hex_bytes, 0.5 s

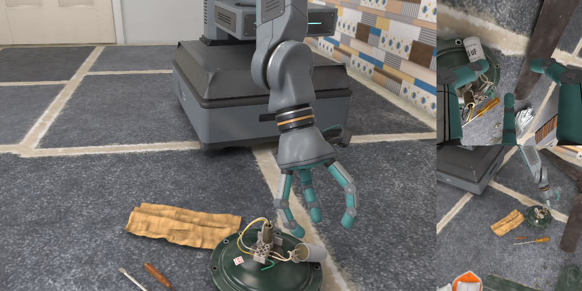R 164 368 474, 24 87 -43, -11 -42 -90, 67, tips 0 -41 147, 36 21 147, -36 21 147. Camera 527, 0 45 89, 100 -1 0

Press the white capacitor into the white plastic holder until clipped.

6D866F93B89F7CA8A687E800800800800800800800800800
